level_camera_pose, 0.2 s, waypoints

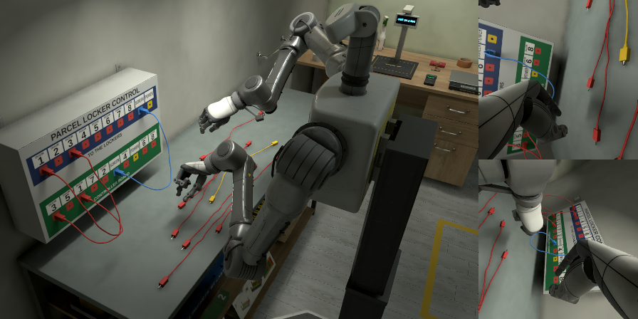R -86 753 1307, -41 83 37, -81 -15 -57, 10, tips 15 32 134, 16 69 135, 7 47 80, -11 43 71. L -158 892 1108, -46 79 -41, 66 -1 -75, 10, tips 16 -32 134, 16 -70 135, 7 -47 80, -11 -44 71. Base. Camera 1028, 2 56 83, 100 -3 0
R478688577459583537419485443010t500500500i500500500m500500500r500500500 L460723527454579459566499425010t500500500i500500500m500500500r500500500 B500500500

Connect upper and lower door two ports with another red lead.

R485693579470583547414497449010t500500499i501500499 L462726531456578456570499429010t500500499r500501499
